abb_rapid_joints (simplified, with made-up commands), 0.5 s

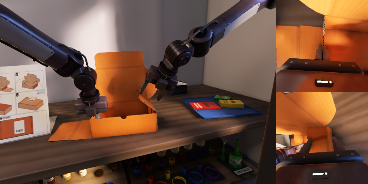R joints 49 41 -108 106 6 -50 123, 425 -53 122, 60 24 -77, -20 -88 -42, 70. L joints 36 39 -78 79 -32 -35 89, 468 175 17, 30 -7 -95, -21 -98 0, 3. Torso joints 944. Base. Camera -129 178 293, 92 -29 -26, -32 -95 -5
T_ROB_R: MoveAbsJ [49.0,41.2,-108.1,106.1,6.4,-50.3,122.6], v10, fine, tool0;
T_ROB_R: g_MoveTo 70.4;
T_ROB_L: MoveAbsJ [35.6,38.9,-78.4,78.8,-31.6,-35.0,89.4], v10, fine, tool0;
T_ROB_L: g_MoveTo 2.6;
Set_torso [944.4];
Set_base [0.0,0.0,0.0];

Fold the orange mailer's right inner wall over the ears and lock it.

T_ROB_R: MoveAbsJ [46.2,36.5,-108.0,97.0,9.2,-44.6,122.6], v80, fine, tool0;
T_ROB_R: g_MoveTo 61.7;
T_ROB_L: MoveAbsJ [35.2,38.1,-79.0,77.0,-30.3,-34.0,88.5], v20, fine, tool0;
T_ROB_L: g_MoveTo 0.1;
Set_base [0.2,0.0,0.0];
